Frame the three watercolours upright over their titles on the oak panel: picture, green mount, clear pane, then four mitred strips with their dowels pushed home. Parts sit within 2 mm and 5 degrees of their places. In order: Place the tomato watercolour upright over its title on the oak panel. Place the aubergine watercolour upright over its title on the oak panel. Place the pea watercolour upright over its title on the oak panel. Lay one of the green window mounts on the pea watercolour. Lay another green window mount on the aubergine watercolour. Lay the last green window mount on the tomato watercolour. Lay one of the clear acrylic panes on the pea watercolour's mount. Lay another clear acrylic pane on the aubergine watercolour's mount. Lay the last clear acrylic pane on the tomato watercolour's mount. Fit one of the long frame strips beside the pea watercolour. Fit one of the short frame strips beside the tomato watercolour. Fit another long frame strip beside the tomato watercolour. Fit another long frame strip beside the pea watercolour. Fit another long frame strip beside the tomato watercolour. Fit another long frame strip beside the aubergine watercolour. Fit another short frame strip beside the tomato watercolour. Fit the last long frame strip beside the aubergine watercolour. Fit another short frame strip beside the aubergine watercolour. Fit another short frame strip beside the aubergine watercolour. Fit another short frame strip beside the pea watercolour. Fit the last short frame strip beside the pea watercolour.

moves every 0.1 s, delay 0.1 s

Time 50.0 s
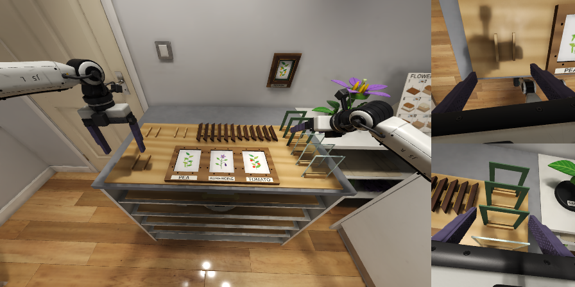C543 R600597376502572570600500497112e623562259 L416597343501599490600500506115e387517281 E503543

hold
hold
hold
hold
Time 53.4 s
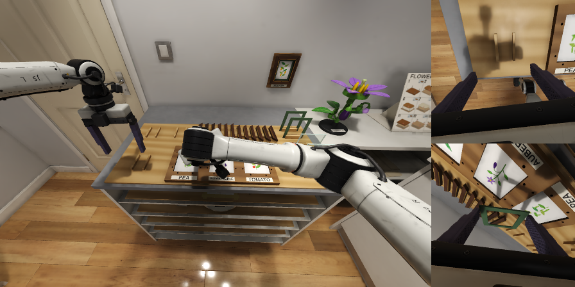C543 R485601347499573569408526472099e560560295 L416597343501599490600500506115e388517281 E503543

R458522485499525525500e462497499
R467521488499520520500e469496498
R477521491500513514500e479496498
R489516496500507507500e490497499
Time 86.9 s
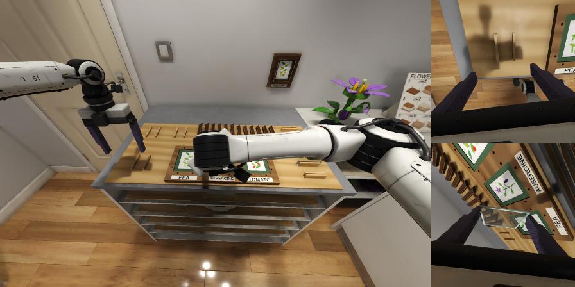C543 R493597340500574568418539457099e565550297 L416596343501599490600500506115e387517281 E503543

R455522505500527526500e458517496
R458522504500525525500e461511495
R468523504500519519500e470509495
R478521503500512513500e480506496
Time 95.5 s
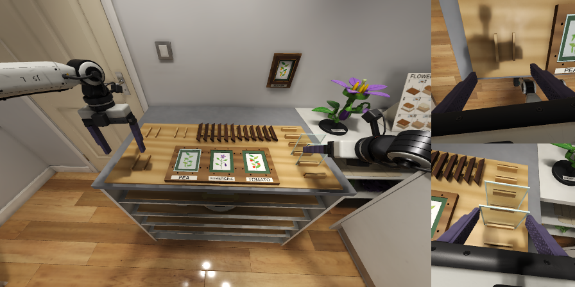C543 R599598345502572569600500496099e636533236 L416597343501599490600500506115e387517281 E503543

R499487500
R493480500
R485477501500502502500
R471479501500504504500
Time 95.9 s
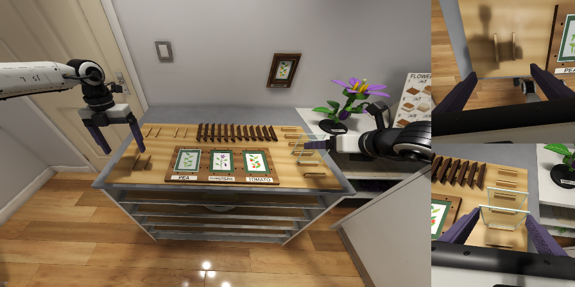C543 R596590346502572569600501495099e635532237 L416597343501599490600500506115e387517281 E503543

R459485501500506506500
R451489502501508507500
R448492502500509509500e484483538
R452494501500512513500
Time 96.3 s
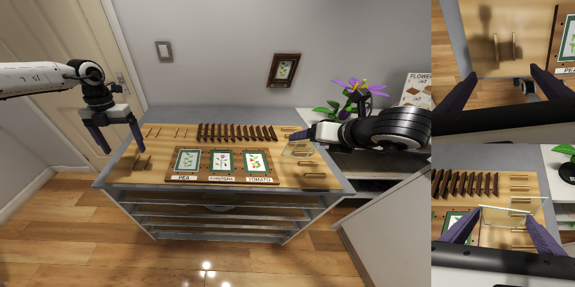C543 R575584346503572569598512484099e630526251 L416597343501599490600500506115e387517281 E503543

R458497499500516517500
R465500498501521522500
R471502498501526526500
R473503498501527528500
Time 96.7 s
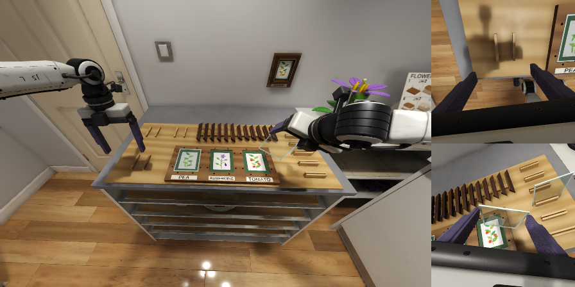C543 R559584346502572569579541455099e623524264 L416596343501599490600500506115e387517281 E503543

R473504498500527528500
R473504498500528527500
R473503498500528527500
R473503498501528527500e481507521
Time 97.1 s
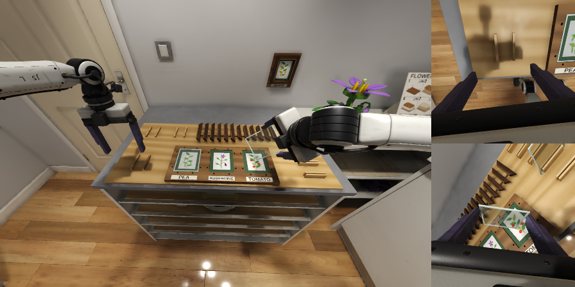C543 R547585345501572569532565431099e617528273 L416596343501599490600500506115e388517281 E503543

R473503498500528528500
R472504498500528528500
R473507497500528527500
R472512497500528527500
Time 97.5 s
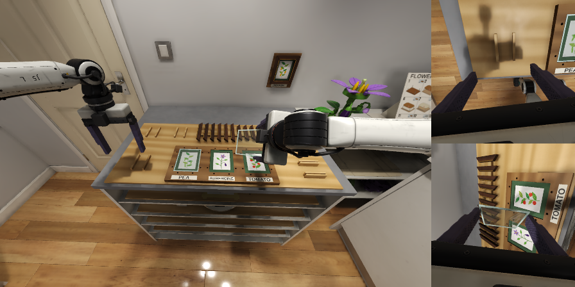C543 R535588344501573569472566430099e608534282 L416597343501599490600500506115e387517281 E503543

R471516498501528528500
R471519498501528527500
R471521497500528527500
R470522497500528528500
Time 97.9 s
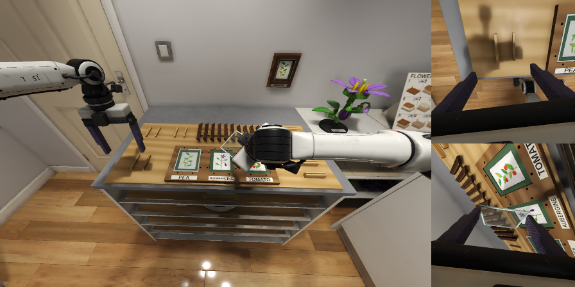C543 R522596343500573569423544454099e597547288 L416597343501599490600500506115e388517281 E503543

R470523497500527527500e473531507
R472523498500527526500
R474522498500525525500
R479522498500519520500
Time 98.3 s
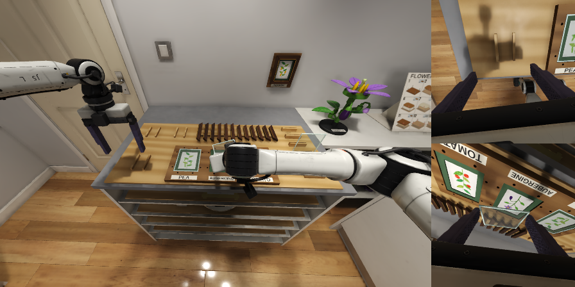C543 R510606342499573568401508491099e585561290 L416597343501599490600500506115e388517281 E503543

R486521498500513513500e487514499
R493515499500507507500e493502501
R498509500e498498501
R501505500e500497501
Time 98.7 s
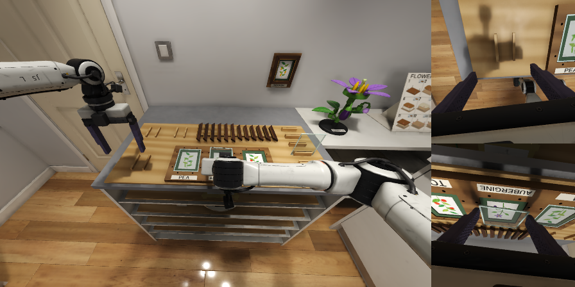C543 R506613341499573569400495504099e581565290 L416597343501599490600500506115e388517281 E503543

hold
hold
hold
R500502500
R500504500499500500500
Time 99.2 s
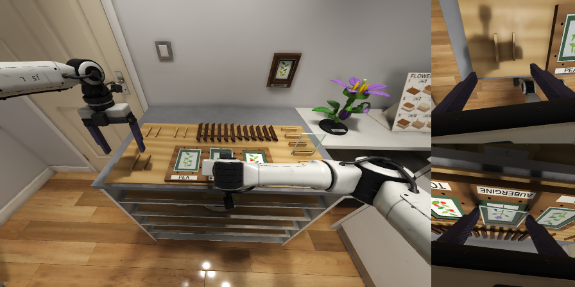C543 R506613341499573569400495504099e582564290 L416597343501599490600500506115e387517281 E503543

R500505499
R499503499
R500502500
R501501501
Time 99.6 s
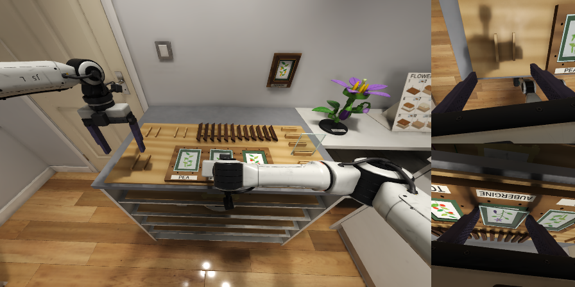C543 R506615341499573568400495504099e582565290 L416597343501599490600500506115e387517281 E503543

R502500501
hold
R501501500500500499500
R500502500501500497500
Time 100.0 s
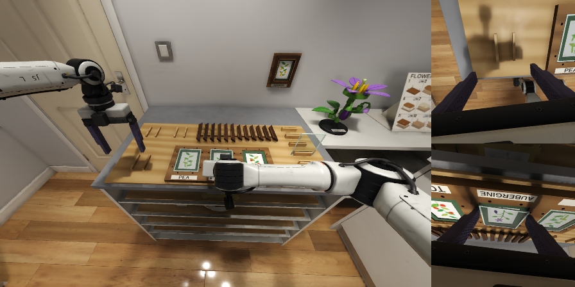C543 R506615341499573568400495504099e582565290 L416597343501599490600500506115e387517281 E503543

R499502500501500497500e493496503
R499501501501500497500e494493504
R500501501e496495503
hold
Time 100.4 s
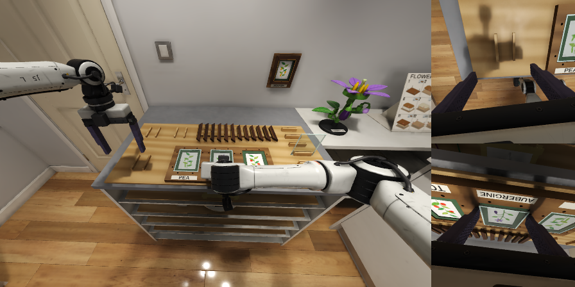C543 R506616342502572569400500504099e579563291 L416597343501599490600500506115e387518281 E503543

hold
hold
R500500500500500500511
hold
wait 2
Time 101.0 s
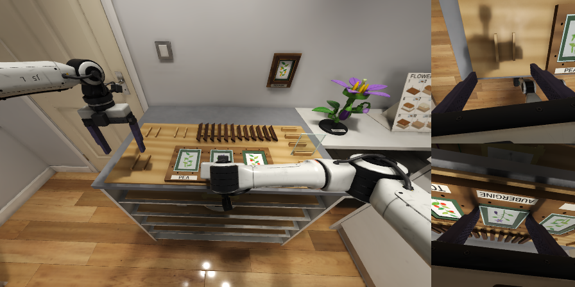C543 R506616342502572569400500504103e579563291 L416597343501599490600500506115e387517281 E503543

hold
hold
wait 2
R500495500
R501489500500499499506
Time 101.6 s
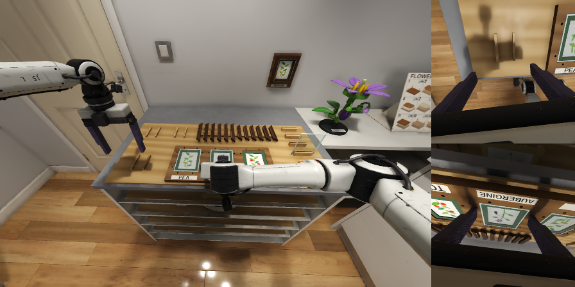C543 R506616341502572569400500504110e579563291 L416597343501599490600500506115e387517281 E503543

R507483502500494494500
R514481503499488488500
R521482504499481482500
R526484506499476477500
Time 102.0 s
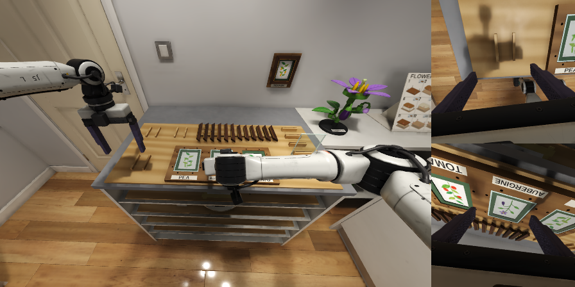C543 R512608343502572569403517486116e585554292 L416597343501599490600500506115e388517281 E503543

R528486507499474475500
R529487506499473474500
R530487506499472474500
R530487506499472474500
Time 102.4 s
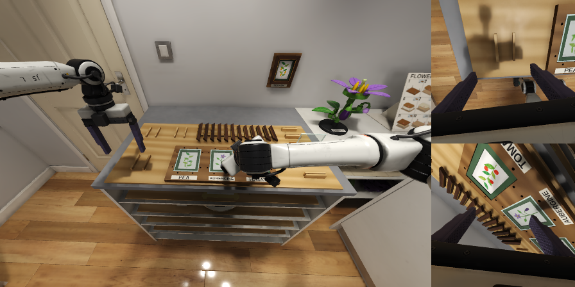C543 R525602345502572569430550449116e597541289 L416597343501599490600500506115e387517281 E503543

R529487506499473474500e522470487
R529487507499473473500e520470486
R529487507499472473500e519475484
R530487506499473474500e522478481
